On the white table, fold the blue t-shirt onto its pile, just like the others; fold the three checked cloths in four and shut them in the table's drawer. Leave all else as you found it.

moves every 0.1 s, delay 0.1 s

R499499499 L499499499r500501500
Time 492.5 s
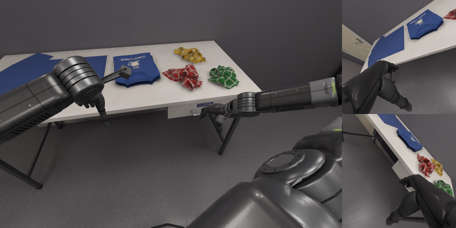C547 R547637362500600500443500582096t515488623i521606624m504606625r487607622l472604602e612541307 L443596339500600500557500418096t515512623i521394624m504394625r487393622l472396602e401558263 E465545

R494494498t500503501i500499500m500499500r500498500l500499501 L493500490500499500500t500497501i500501500m500501500r500502500l500501501
R486487497t500509502i500495501m500497500r500496500l500497502 L484500475500498500500t500491502i500505501m500503500r500504500l500503502
R479482496t500501500i500497501m500499500 L477501464500497500500t500499500i500503501m500501500
R476481496t500509502i500493502m500496500r500496500l500497502 L474501461500496500500t500491502i500507502m500505500r500504500l500503502
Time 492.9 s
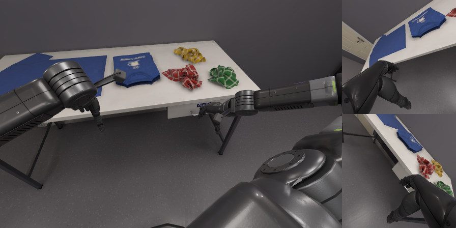C547 R543634361500600500443500582095t515494625i521602625m504604625r488603622l472602603e611541306 L439596333500600500559500419095t515506625i521398625m504396625r488396622l472398603e397559260 E465545

R476481496t500499500i500498500m500497500r500498500l500499501 L475502461500496500500t500501500i500502500m500503500l500501501e475503472
R478481497t500503501i500499500m500499500r500496500l500498501 L476502462500496500500t500496501i500502500m500501500r500504500l500502501e475500470
R478481497t500511501i500496500m500498500 L476502462499496500500t500489501i500504500m500501500
R477481497t500501500i499500500m500499500r500497500l500498501 L475502462499496500500t500499500i500501500r500503500l500502501
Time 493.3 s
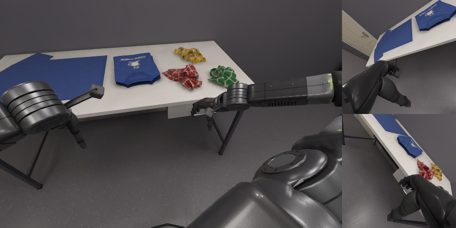C547 R534627361500600500443500582090t515496625i521599626m504602625r488599622l472599605e611543308 L430597318500600500563501423089t515504625i521401626m504398625r488401622l472401605e387560248 E465545

R477481496t500506501i500496501m500496500r500498500 L475501462500497499500t500494501i500505501m500504500r500502500
R477481496t500495498i500500499r500498500l500499500 L475502461500496499500t500505498i500500499m500503500r500502500l500501500
R477480496t500498498i500498499m500495500r500497500l500498501 L475502461500496500500t500502498i500502499m500505500r500503500l500502501
R477481497t500498498i500499499m500495500r500497500 L475502462499496500500t500502498i500501499m500505500r500503500
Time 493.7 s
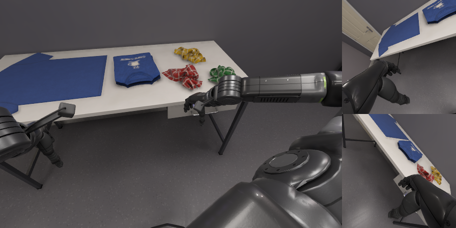C547 R525619360500600500443500582082t515500625i521595626m504598625r488597622l472595607e610548311 L420598303500600501567500426081t515500625i521406626m504402625r488404621l472405607e378562234 E465545

R477481497t500503500i500496500m500495500r500496500l500499500 L475502461499497500500t500498500i500503500m500505500r500504500l500501500e486497456
R477481497t500506501m500499500r500495500l500497501 L475502461499496500500t500493501i500504501m500502500r500504500l500503501
R477481497t500515501i500492501m500497500 L475502462500496500500t500484501i500509501m500503500
R477482497t500501500i500499500m500499500r500497500l500498501 L475502462500496500500t500499500i500501500m500501500r500503500l500502501
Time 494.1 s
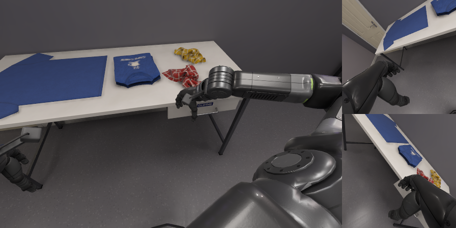C547 R516612359500600500443500582075t515503625i521592625m504594625r488591622l472593608e607556316 L410599287500600500571500430073t515496625i521409626m504407625r488408621l472407608e373562216 E465545

R476481497t500507500i500496500m500496500r500498500l500498501 L474502462500497500500t500494500i500503500m500504500r500503500l500502501
R477481496t500498499i500500499r500498500l500498501 L475502462499497500500t500503499i500499499l500502501
R477481497t500501499i500497500m500495500r500497500l500497501 L475502462499496500500t500500499i500502499m500505500r500503500l500503501
R478481497t500501500i500498500m500498500 L476502462500496500500t500499500i500501500m500502500
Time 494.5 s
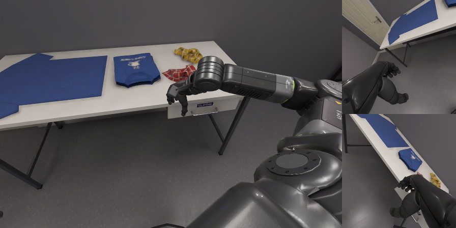C547 R507605358500600500443500582065t515509625i521588625m504590625r488588622l472590609e600566322 L400600272500600500575500433064t515491625i521413625m504411625r488412621l472410609e371561195 E465545

R483486498t500510500i500493500m500496500 L482501472500497500500t500487499i500507500m500505500
Rt500499500i500499500m500498500 L490500485t500497500i500502500m500501500
R498499500 Lt500504500i500499500m500501500
Li500497500
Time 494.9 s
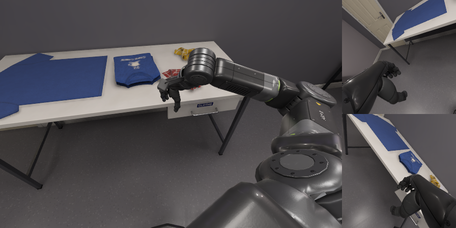C546 R502600357500600500443500582058t515512625i521584625m504586625r488586622l472588609e592572328 L394601263500600500577500436055t515486624i521417625m504415625r488413621l472412609e374559178 E465545

Rt500498500
R500499500
hold
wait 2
R500499500
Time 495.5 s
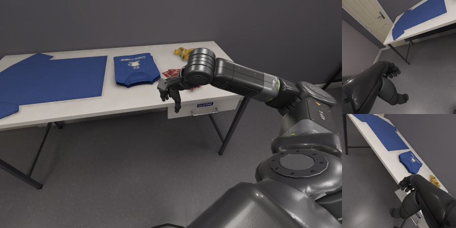C547 R502600357500600500443500582062t515508624i521585625m504586625r488586622l472588609e592572328 L394601263500600500577500436062t515492625i521415625m504414625r488413621l472412609e374559178 E465545

B503503498
B508507496
B514513493
B519518490
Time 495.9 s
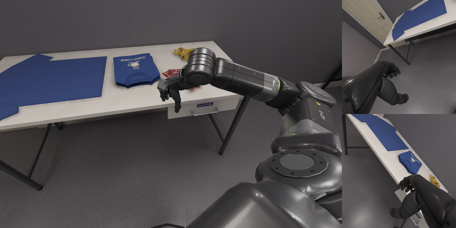C546 R501600357500600500443500582062t515508624i521585625m504586625r488586622l472588609e591572328 L393600263500600500577500436062t515492625i521415625m504414625r488413621l472412609e373559178 E465545

B525522487
B530526485
B535531483
B539535480
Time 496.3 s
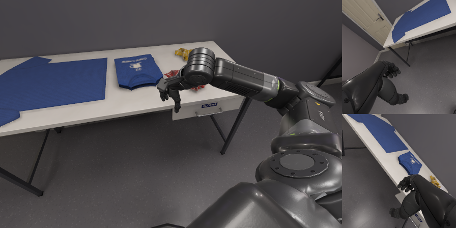C546 R501600357500600500443500582062t515508624i521585625m504586625r488586622l472588609e593572328 L393601263500600500577500436062t515492625i521415625m504414625r488413621l472412609e376559177 E465545

B543538478
B546541477
B550544476
B553546474
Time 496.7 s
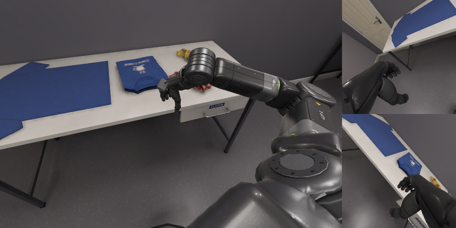C546 R502600357500600500443500582062t515508624i521585625m504586625r488586622l472588609e594572328 L394601263500600500577500436062t515492625i521415625m504414625r488413621l472412609e377559176 E465545

B555548472
B556549472
B557550472
B557550472
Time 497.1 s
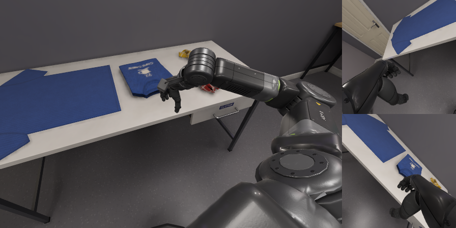C546 R502600357500600500443500582062t515508624i521585625m504586625r488586622l472588609e595572328 L394601263500600500577500436062t515492625i521415625m504414625r488413621l472412609e378559176 E465545

B557549471
B557549471
B555548473
B554547473
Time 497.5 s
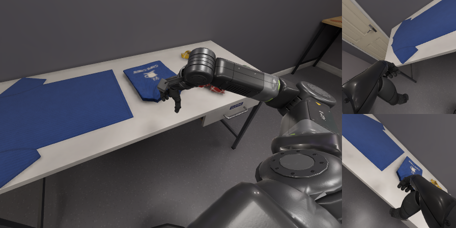C547 R502600357500600500443500582062t515508624i521585625m504586625r488586622l472588609e595572328 L394601263500600500577500436062t515492625i521415625m504414625r488413621l472412609e378559176 E465545

B551545474
B547542476
B543538479
B539534481
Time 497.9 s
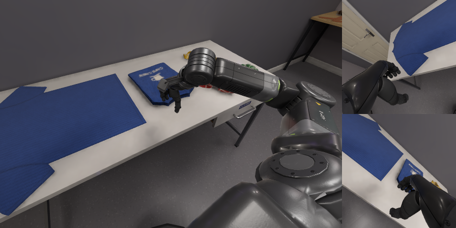C547 R502600357500600500443500582062t515508624i521585625m504586625r488586622l472588609e595572327 L394601263500600500577500436062t515492625i521415625m504414625r488413621l472412609e378559176 E465545

B536531482
B531527484
B525523487
B520519490
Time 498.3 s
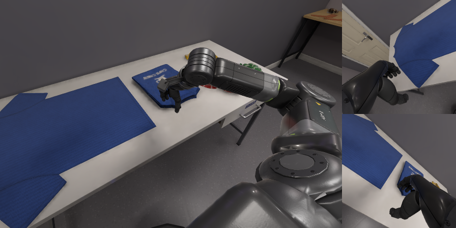C547 R502600357500600500443500582062t515508624i521585625m504586625r488586622l472588609e594572327 L394601263500600500577500436062t515492625i521415625m504414625r488413621l472412609e376559177 E465545

B515514493
B510509495
hold
hold
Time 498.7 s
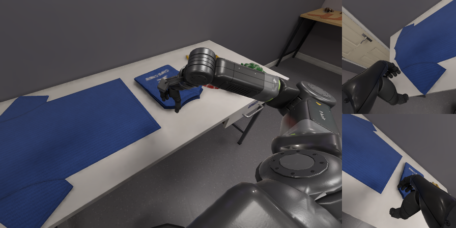C547 R502600357500600500443500582062t515508624i521585625m504586625r488586622l472588609e593572327 L394601263500600500577500436062t515492625i521415625m504414625r488413621l472412609e375559178 E465545

hold
hold
hold
hold
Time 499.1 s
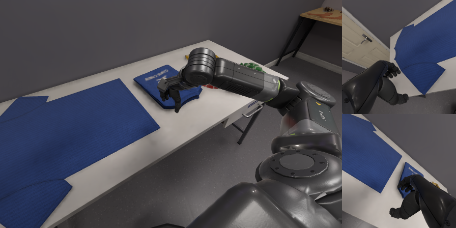C546 R502600357500600500443500582062t515508624i521585625m504586625r488586622l472588609e591572328 L394600263500600500577500436062t515492625i521415625m504414625r488413621l472412609e373559178 E465545

hold
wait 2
E508502
E532508
E565517
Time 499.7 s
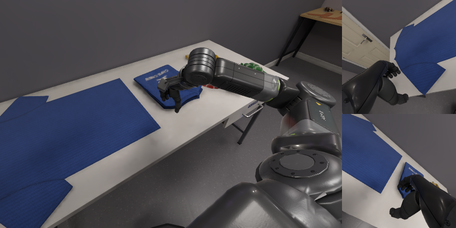C547 R502600357500600500443500582062t515508624i521585625m504586625r488586622l472588609e592572327 L394601263500600500576500436062t515492625i521415625m504414625r488413621l472412609e373559179 E465545

E596525
E612529
E607528
E582522
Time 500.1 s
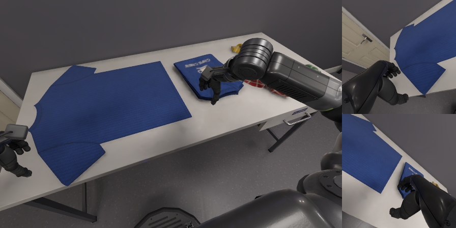C552 R543598351500600500472500596062t515508624i521585625m504586625r488586622l472588609e619570294 L410599296500600500552500415062t515492625i521415625m504414625r488413621l472412609e364557222 E484550

hold
hold
hold
hold
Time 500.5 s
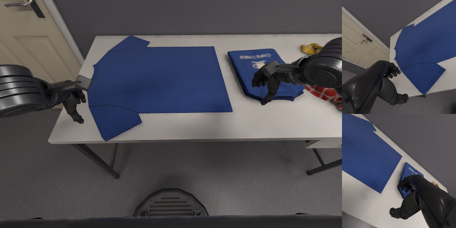C556 R574597336500600500499500600062t515508624i521585625m504586625r488586622l472588609e632568260 L432597319500600500527500404062t515492625i521415625m504414625r488413621l472412609e367556261 E500554

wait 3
R500500500 L500500500
Re500498499 Le500498499
Re500494497 Le500494499
R500500500e500490496 L500500500e500491498
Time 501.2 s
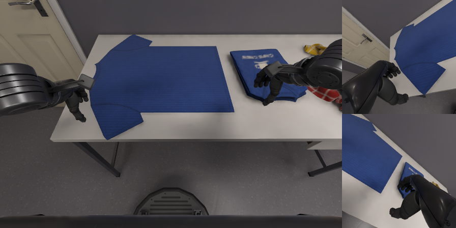C556 R575598335500600500500500600062t515508625i521585625m504586625r488586622l472588609e632569259 L433598320500600500526500403062t515492625i521415625m504414625r488413621l472412609e367556262 E500554

Re500488495 Le500489497
Re499486495 Le501487497
Re499484495 Le501485497
Re499484495 Le501486498
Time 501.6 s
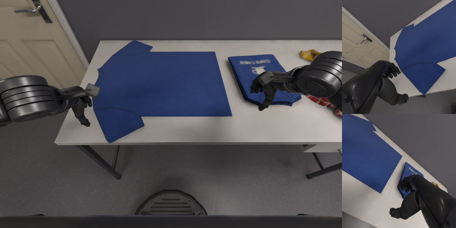C555 R575605337500600500500500600062t515508625i521585625m504586625r488586622l472588609e632572259 L433605322500600500526500403062t515492625i521415625m504414625r488413621l472412609e368559263 E500554

Re499485496 Le501486498
Re499487497 Le501487499
R500499500e499488497 L500499500e501488499
R500499500e499491498 L500499500e501491500
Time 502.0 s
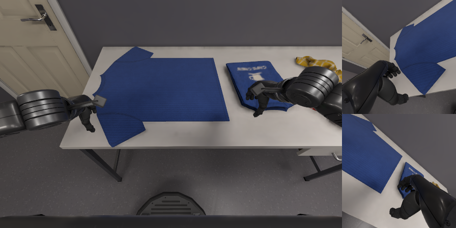C555 R575613338500600500500500600062t515508625i521585625m504586625r488586622l472588609e632573259 L433614323500600500526500403062t515492625i521415625m504414625r488413621l472412609e368561263 E500554

Re500492499 Le500493499
L500499500
hold
hold
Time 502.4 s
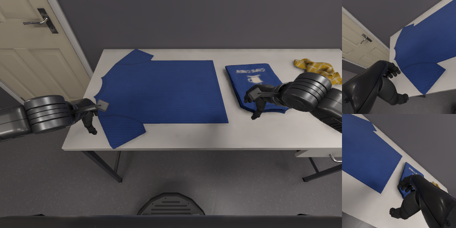C555 R575617339500600500500500600062t515508625i521585625m504586625r488586622l472588609e631574258 L433617323500600500526500403062t515492625i521415625m504414625r488413621l472412609e368562263 E500554

hold
hold
R496513507t500501500i500499500m500499500r500499500l500501500 L506514502500497500500t500499500i500501500m500501500r500501500l500499500
R493528514t500503500r500494500l500495500 L512528505500495500500t500497500i500502500r500506500l500505500
R490538519t501514499i500493500m500496500l500493500 L516537508500494500500t501486499i500507500m500504500r500506500l500507500
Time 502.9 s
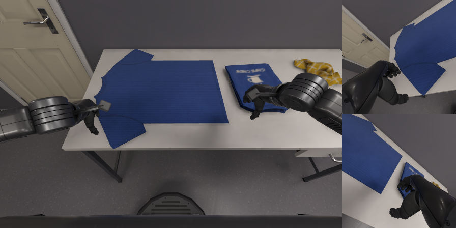C554 R574620341500600500500500600062t515509625i521585625m504585625r488586622l472589609e631575259 L434620324500600500528500404061t515491625i521415625m504415625r488414621l472411609e369563265 E500554

R491536520t500504500i500496500m500495500r500497500l500498499 L516536509500494500500t500496500i500504500m500505500r500503500l500502499
R490537518t500504500i500495500m500495500r500495500l500497498 L517537508500493500500t500496500i500505500m500505500r500505500l500503498
R490536517t499503500i500495500m500495500r500495500l500499499 L516536506500493500500t499497500i500505500m500505500r500505500
R490535517t500503500i500495500m500495500r500495500l500495500 L516535506500493500500t499497500i500505500m500505500r500505500l500505500e521524518
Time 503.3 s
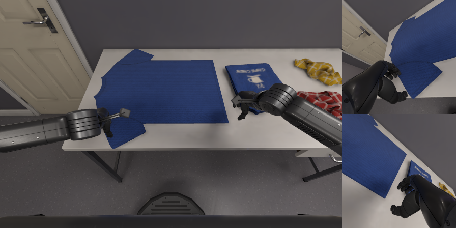C555 R570635348500600499500501600049t515516624i521579626m504580625r488579622l473581609e625585264 L441635327500600500537500407048t515484624i521421625m504420625r488421622l473419609e376574274 E500554

R491535517t500503500i500495500m500495500r500495500l500495500 L515535506501494500500t500497500i500505500m500505500r500505500l500506500e521522516
R491535518t500503500i500494500m500495500r500495500l500495500 L515535507501494500500t500497500i500505500m500505500r500505500l500506500
R491534517t500504500m500495500r500496500l500495500 L515533506500494500500t500496500i500504500m500505500r500504500l500505500
R494521510t500501500i500498500m500499500 L510520503m500501500l500502500
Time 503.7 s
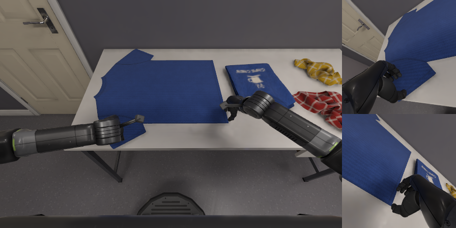C555 R567650355500600499500501600037t515520624i521572626m504574625r488572622l472576609e617594269 L447650330500600500545500411037t515479624i521428625m504427625r488427621l472426609e384584280 E500554

Rt501510498i500494499m500497499 L504508500t501487497i500507498m500503499
Rt500501500i501500500m500498500 Lt500498500i500502500m500501500
Rt500504500i500498500m500498500 Lt501492498i500505499m500504499
Rt499497501i500503500 Lt499505501i500497501m500500501
